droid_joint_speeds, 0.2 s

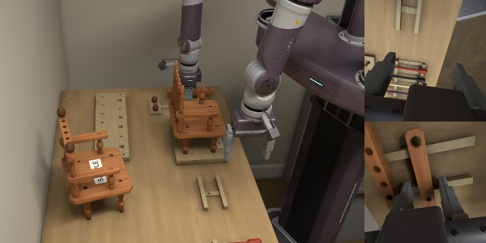R joints 51 36 75 69 30 0 124, 226 -389 33, -1 1 -100, 41 91 1, 42. L joints -19 25 36 106 1 13 -96, 362 83 203, 0 0 -100, -91 42 -1, 90. Torso joints 867. Base. Camera 970 667 925, -45 -65 -61, -84 53 6

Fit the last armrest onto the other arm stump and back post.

[-0.01, 0.00, 0.07, -0.08, 0.01, -0.01, 0.00, 0.98, 0.00, 0.00, 0.00, 0.00, 0.00, 0.00, 0.00, 0.04, 0.000, 0.000, 0.000, 0.00]
